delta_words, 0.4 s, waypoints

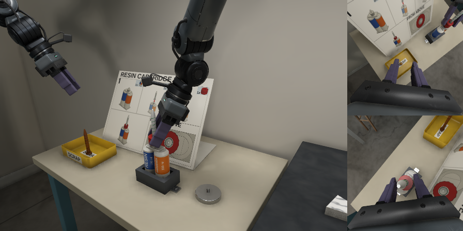R -62 289 587, -50 86 -8, -17 0 99, 45. L -334 182 752, 50 87 7, 12 1 -99, 34. Base. Camera 1234, -1 36 93, 100 4 0

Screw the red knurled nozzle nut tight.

R left 1 away 1 ccw 3 close 45 L near 1 tipaway 0
